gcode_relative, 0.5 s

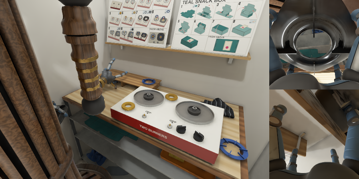R 771 -151 932, 95 -30 11, 30 95 0, 195, tips 0 -110 179, 112 0 178, 0 110 178, -110 0 179. L 220 166 805, 14 -10 -98, -17 98 -13, 195, tips 0 126 167, 127 0 167, 0 -127 167, -127 0 167. Base. Camera -374 -473 1362, 88 11 -47, 12 -99 -1

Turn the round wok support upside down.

T1 G91 G1 X9.6 Y18.9 Z-0.3
T1 M100 (index) -0.9 -0.2 0.7
